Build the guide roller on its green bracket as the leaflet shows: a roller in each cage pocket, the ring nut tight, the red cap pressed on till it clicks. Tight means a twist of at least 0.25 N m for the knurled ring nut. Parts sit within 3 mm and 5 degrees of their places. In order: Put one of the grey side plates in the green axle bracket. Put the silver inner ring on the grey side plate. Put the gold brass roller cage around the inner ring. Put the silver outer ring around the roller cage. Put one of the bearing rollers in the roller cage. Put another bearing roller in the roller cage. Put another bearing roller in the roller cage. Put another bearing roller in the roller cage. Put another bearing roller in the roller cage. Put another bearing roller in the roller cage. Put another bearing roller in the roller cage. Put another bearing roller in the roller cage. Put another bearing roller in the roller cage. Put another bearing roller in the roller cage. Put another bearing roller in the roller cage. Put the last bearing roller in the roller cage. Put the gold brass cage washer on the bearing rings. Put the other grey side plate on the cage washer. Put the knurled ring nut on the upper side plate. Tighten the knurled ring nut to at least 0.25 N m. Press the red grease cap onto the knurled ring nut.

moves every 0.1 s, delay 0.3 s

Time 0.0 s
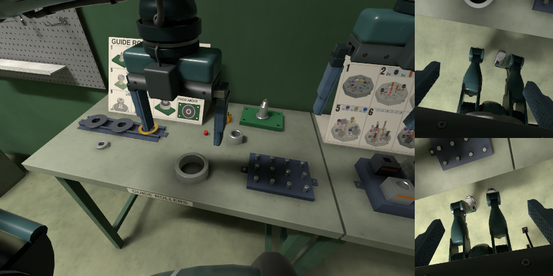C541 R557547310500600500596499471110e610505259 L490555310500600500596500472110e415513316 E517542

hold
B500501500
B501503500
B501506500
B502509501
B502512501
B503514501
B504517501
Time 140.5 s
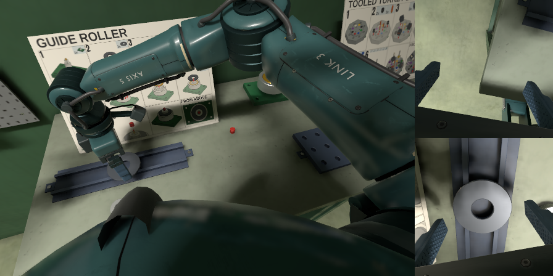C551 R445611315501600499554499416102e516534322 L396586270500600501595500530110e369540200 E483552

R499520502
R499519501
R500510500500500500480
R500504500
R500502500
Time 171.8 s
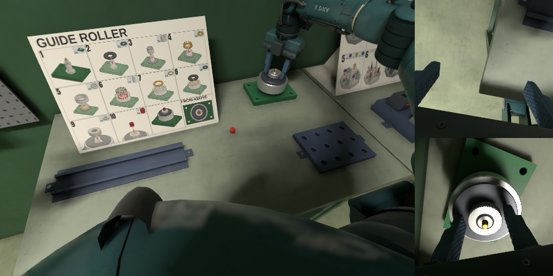C551 R558602397501600499579498439050e579537327 L396586270500600500595500530110e369540200 E483552

hold
R500500500
R500500501500501500484
hold
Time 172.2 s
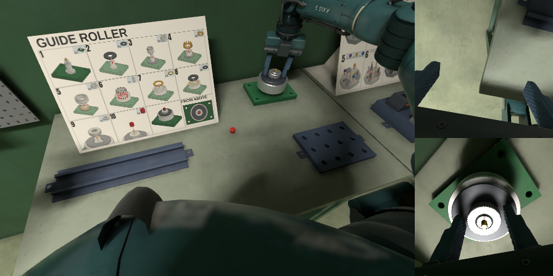C551 R558602397501600499598499480050e580538327 L396586270500600501595500530110e369540200 E483552

hold
hold
R500500500500511500500
R500500500500530500500e499495500
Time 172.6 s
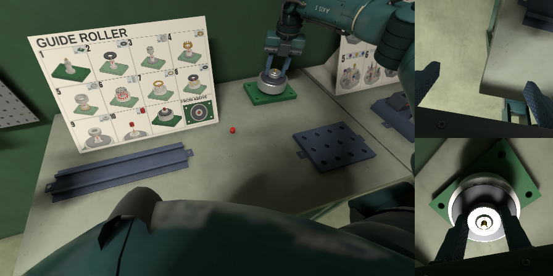C551 R558602397501600499598499479041e580538327 L396586270500600501595500530110e369540200 E483552

R499500500500544500490
R499500500500549500500
R499500500500550500500
R499500500500550500500
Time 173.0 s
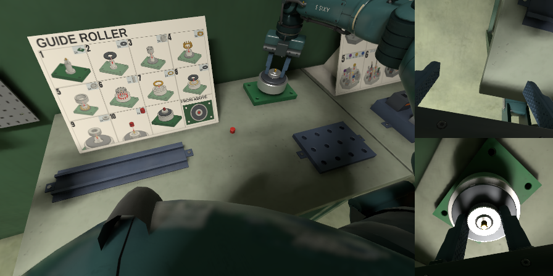C551 R558602397501600499584499445041e579536327 L396586270500600501595500530110e369540200 E483552

R499500500500550500500
R499500500500550500500
R499500501500550500500
R498500501500550500500
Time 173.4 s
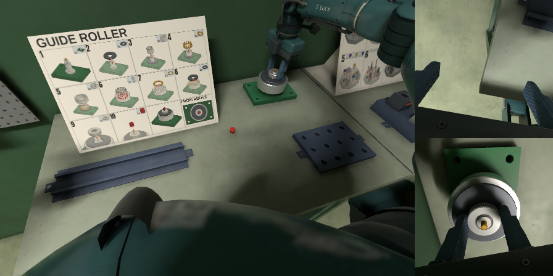C551 R558602397501600499526499403041e580536327 L396586270500600501595500530110e369540200 E483552

R498500501500550500500
R498500501500549500500
R499500502500539500500
R499500502500520501500
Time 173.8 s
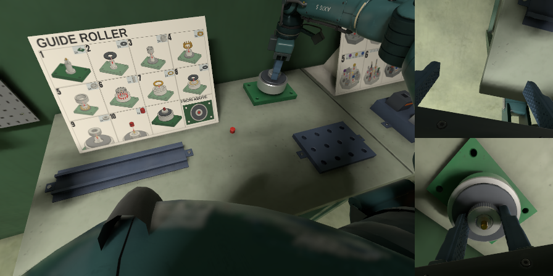C551 R558602397501600499463500407041e580536327 L396586270500600501595500530110e369540200 E483552

hold
hold
R499500502500500500510
hold
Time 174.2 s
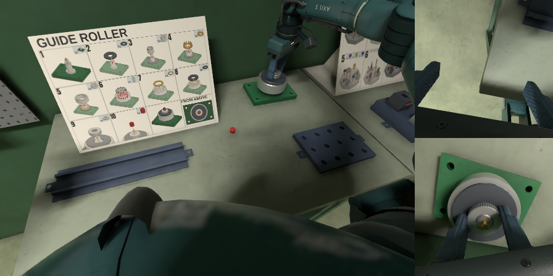C551 R558602397502600499427500432041e579536327 L396586270500600501595500530110e369540200 E483552

hold
hold
R500500500501496501500
R500500500500479501500e501496498
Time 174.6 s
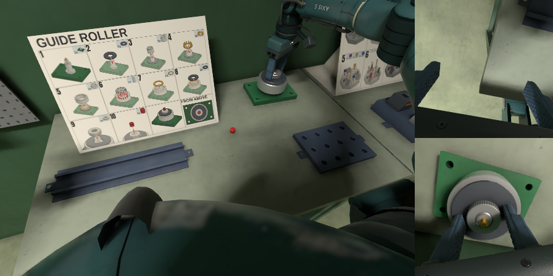C551 R558602397502600499426501432051e579536327 L396586270500600500595500530110e369540200 E483552

R500500500500461500500
R500499500500452500500
R500500500500451500500
R500500500500450500500
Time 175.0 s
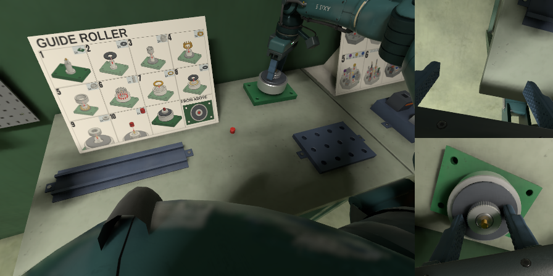C551 R558603397501600499442500419051e579536327 L396586270500600501595500530110e369540200 E483552

R500500500500450500500
R500500500500450500500
R501501500500451500500
R500501500500451500500
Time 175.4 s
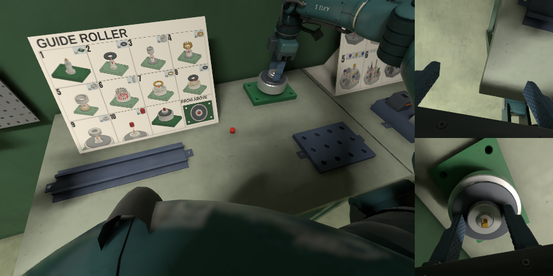C551 R558602397501600499519499402051e579536327 L396586270500600500595500530110e369540200 E483552

R500500500500450500500
R500499500500450500500
R500500500500453500500
R500500500500470500500
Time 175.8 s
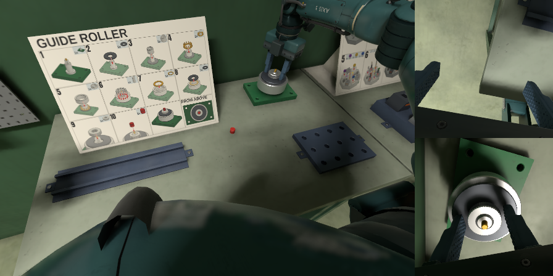C551 R558603397501600499573499432051e579537327 L396586270500600500595500530110e369540200 E483552

R500500500
hold
R500500500500500500484
hold
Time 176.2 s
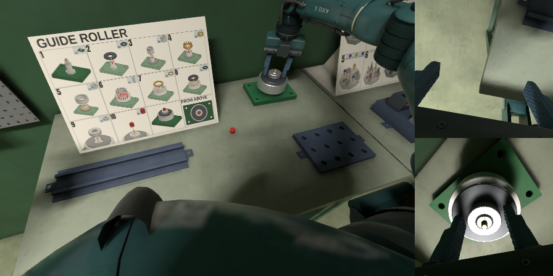C551 R558603397501600499598499480051e580538327 L396586270500600501595500530110e369540200 E483552

hold
hold
R500500500500504500500
R500500500500521500500
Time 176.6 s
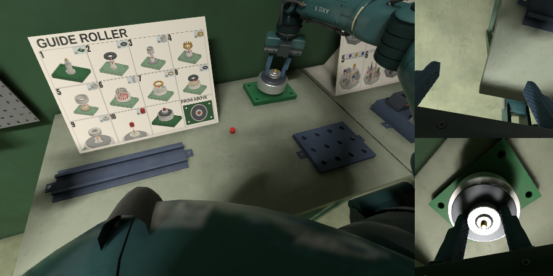C551 R558603397501600499598499480041e580538327 L396586270500600501595500530110e369540200 E483552

R500500500500539500490e500496499
R499500500500548500500
R499500500500549500500
R499500500500549500500
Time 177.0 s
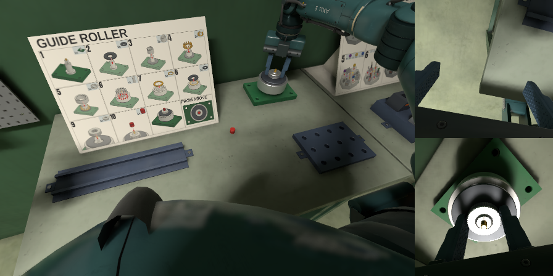C551 R558602397501600499588499452041e580537327 L396586270500600500595500530110e369540200 E483552

R499500500500549500500
R499500500500550500500
R499500501500550500500
R499500501500550500500
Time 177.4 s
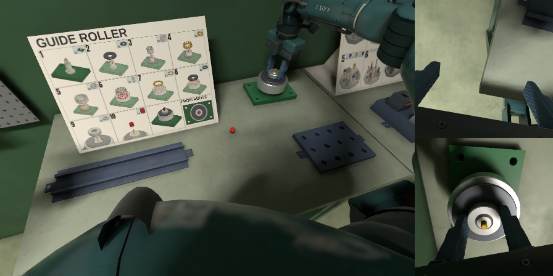C551 R558602397501600499543499410041e580536327 L396586270500600501595500530110e369540200 E483552

R499500501500550500500
R499500501500550500500e497494501
R499500501500546500500
R499500502500530500500
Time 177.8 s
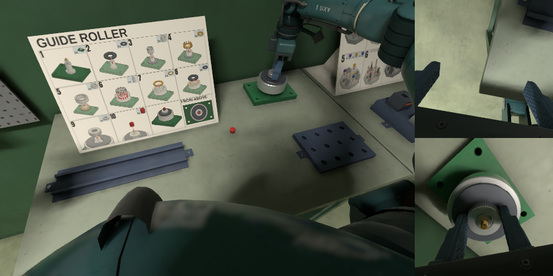C551 R558602397501600499472500404041e580536327 L396586270500600501595500530110e369540200 E483552

R499500502
hold
hold
R499500502500500501510
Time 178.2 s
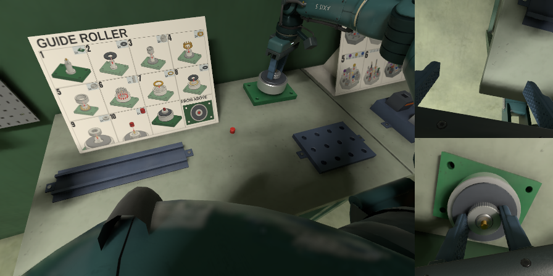C551 R558603397502600499427501432041e579535327 L396586270500600501595500530110e369540200 E483552

hold
hold
hold
R500500500500489500500
R500500500500470500500
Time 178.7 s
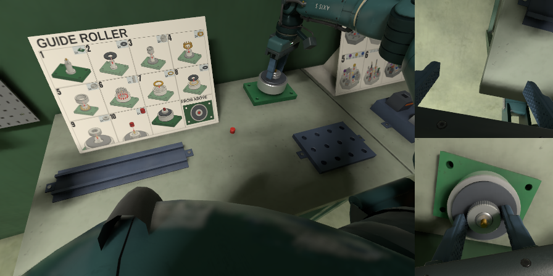C551 R558603397501600499427500432051e579535327 L396586270500600500595500530110e369540200 E483552

R500500500500455500500
R501500500501450500500
R500500500501450500500
R500500499500451500500
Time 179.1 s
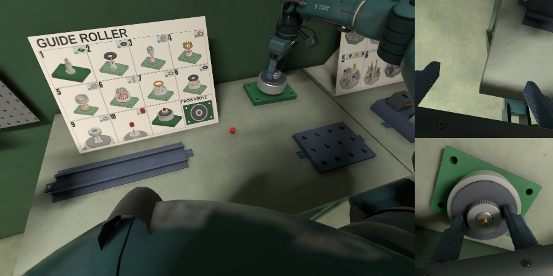C551 R558603397501600499448500414051e579536327 L396586270500600500595500530110e369540200 E483552

R500500500500450500500
R501500500500450500500
R500500500500451500500
R500500500500451499500
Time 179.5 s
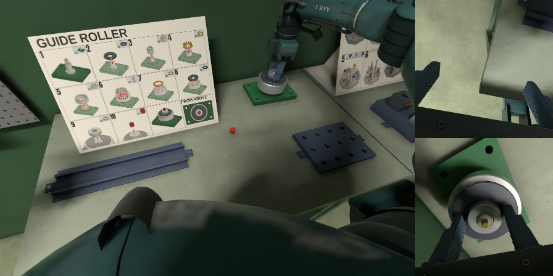C551 R558603397501600499519499402051e580537327 L396586270500600501595500530110e369540200 E483552

R500500500500450500500
R500500500500450500500
R501500500500461500500
R500500500500480500500
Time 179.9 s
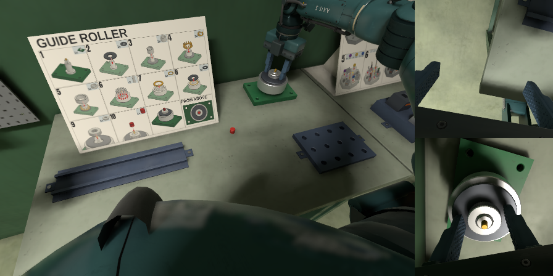C551 R558603397501600499573499432051e580537327 L396586270500600501595500530110e369540200 E483552

hold
hold
R500500500500501500483
hold
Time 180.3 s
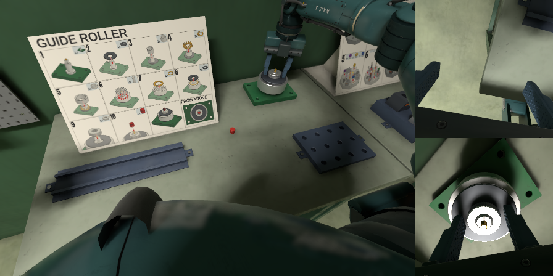C551 R558602397501600499598499479051e580538327 L396586270500600501595500530110e369540200 E483552

hold
hold
hold
hold
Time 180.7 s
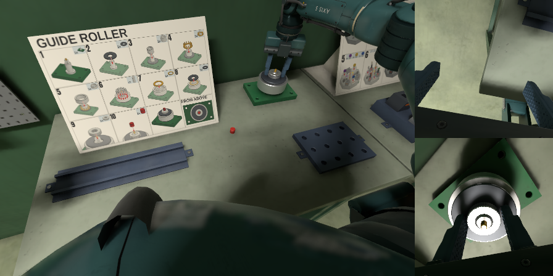C551 R558603397501600499598499479042e580538327 L396586270500600501595500530110e369540200 E483552

R500500500500511500490e499496500
R500500500500530500500
R499500500500544500500
R499500500500549500500
R499500500500550500500
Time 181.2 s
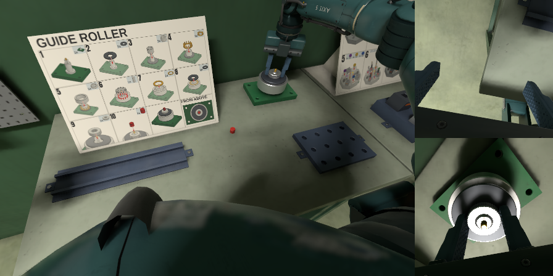C551 R558602397501600499592499460041e580537327 L396586270500600500595500530110e369540200 E483552

R499500500500550500500
R499500500500550500500
R499500500500549500500
R499500501500549500500
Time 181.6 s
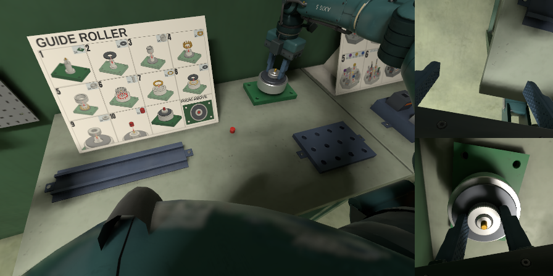C551 R558602397501600500543499410041e580536327 L396586270500600501595500530110e369540200 E483552

R499500501500550500500
R499500501500550500500e497495501
R499500501500550501500
R499500502500539501500
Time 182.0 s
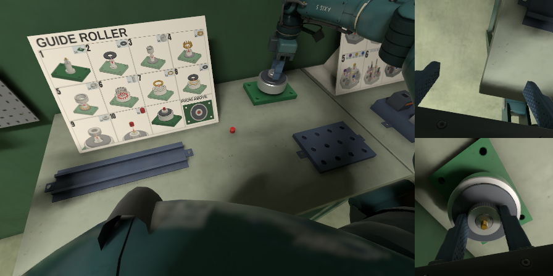C551 R558602397501600500472500404041e580536327 L396586270500600501595500530110e369540200 E483552

R499500502500520501500
hold
R499500502
hold
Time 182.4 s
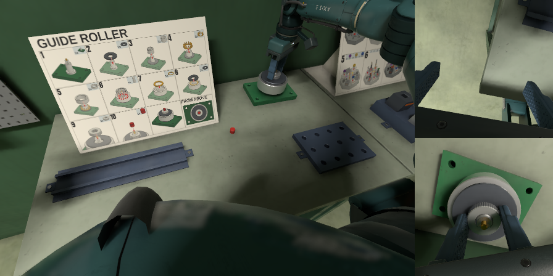C551 R558603397502600499428501431041e580535327 L396587270500600501595500530110e369540200 E483552

R499500502500499501510
hold
hold
R500500500500500500500
R500500500500489500500
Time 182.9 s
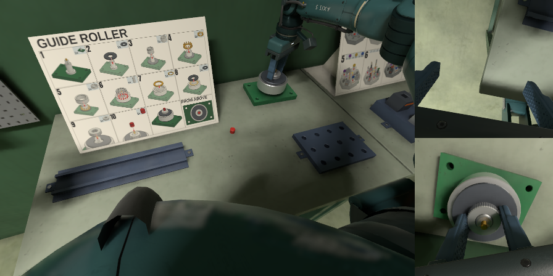C551 R558603397502600500427501432043e580535327 L396587270500600501595500530110e369540200 E483552

R500500500500470500500
R500500500500456500500
R501500500500451500500
R501500500500450500500
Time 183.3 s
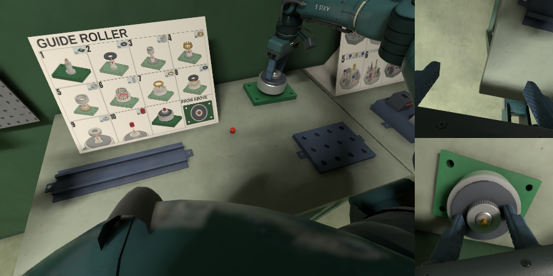C551 R558603397501600500431500428051e579535327 L396586270500600501595500530110e369540200 E483552

R500500500500450500500
R500500499500450500500
R500500500500450500500
R500500500500450500500
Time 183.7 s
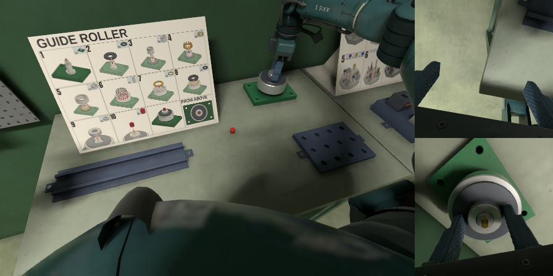C551 R558603398501600499492499400051e579536327 L396587270500600501595500530110e369540200 E483552

R499500500500450500500
R500500500500451500500e499499500
R501501500500451500500
R500500500500461500500
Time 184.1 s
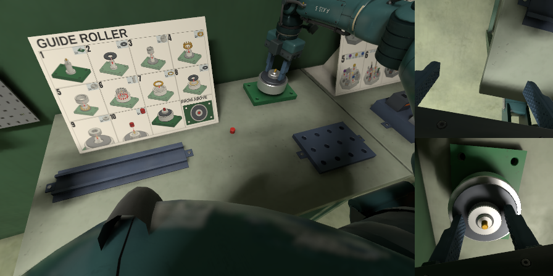C551 R558603397501600499567499426051e580538327 L396587270500600500595500530110e369540200 E483552

R500500500500480500500
hold
hold
R500500500500500500483
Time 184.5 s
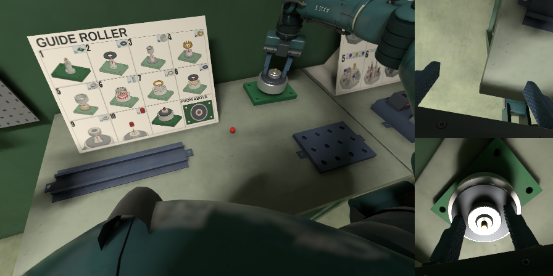C551 R558602397501600499598499478051e579537327 L396586270500600500595500530110e369540200 E483552

hold
hold
hold
R500500500500511500500
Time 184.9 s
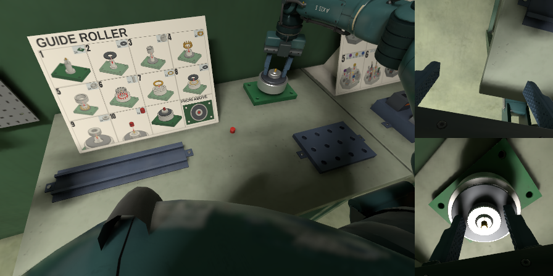C551 R558602397501600499598499480042e579537327 L396586270500600501595500530110e369540200 E483552

R500500500500531500500
R500500500500545500490
R499500500500549500500
R499500500500549500500
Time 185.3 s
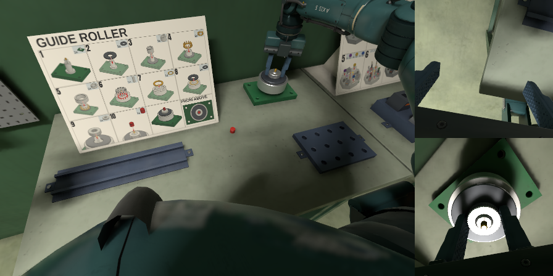C551 R558603397501600499595499468041e580537327 L396586270500600501595500530110e369540200 E483552

R499500500500550500500
R499500500500550500500e499495500
R499500500500550500500
R499500501500550500500
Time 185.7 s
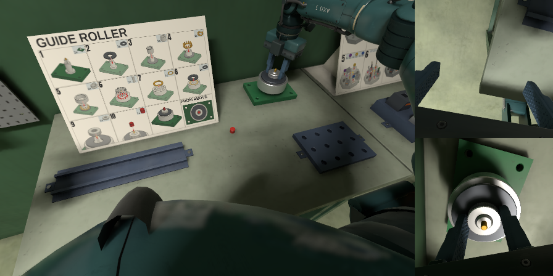C551 R558603397501600499559499419041e580537327 L396586270500600501595500530110e369540200 E483552

R499500501500550500500
R499500501500550500500
R499500501500550500500
R499500502500539500500
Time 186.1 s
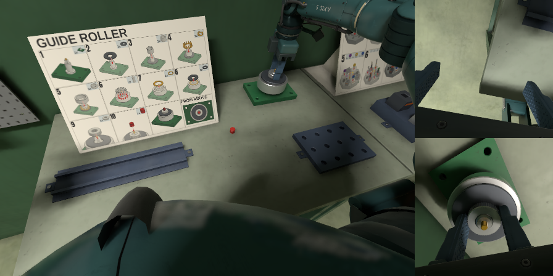C551 R558603397501600500481500402041e580536327 L396586270500600501595500530110e369540200 E483552

R499500502500519500500
hold
hold
R499500502500500501510
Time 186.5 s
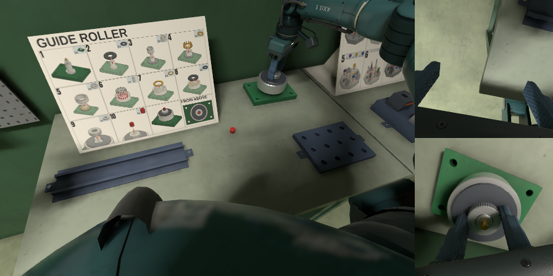C551 R558603397502600499428501431041e579536327 L396586270500600501595500530110e369540200 E483552

hold
R500500501500500500500
hold
R500500500500496500500
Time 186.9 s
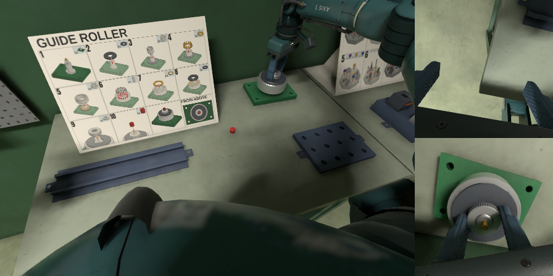C551 R558603397501600499427500432049e579536327 L396586270500600501595500530110e369540200 E483552

R500500500500480500500
R500500500500462500500
R501500499500452500500
R501500500500450500500
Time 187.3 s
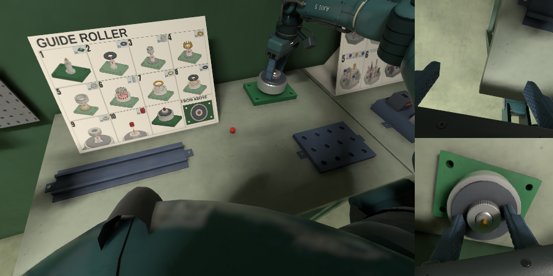C551 R558603398501600499428500431051e579536327 L396586270500600501595500530110e369540200 E483552

R500500500500450500500
R499500500500450500500e500499499
R500500500500450500500
R500500500500450500500
